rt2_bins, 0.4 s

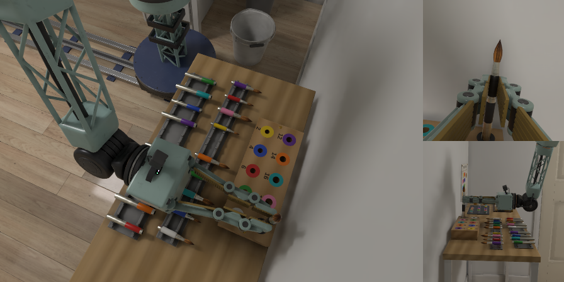R 800 656 947, 2 100 1, 100 -2 0, 14. Camera 882 596 1427, -36 -15 -92, -37 93 -1

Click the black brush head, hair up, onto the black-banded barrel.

0 128 128 123 128 128 128 245
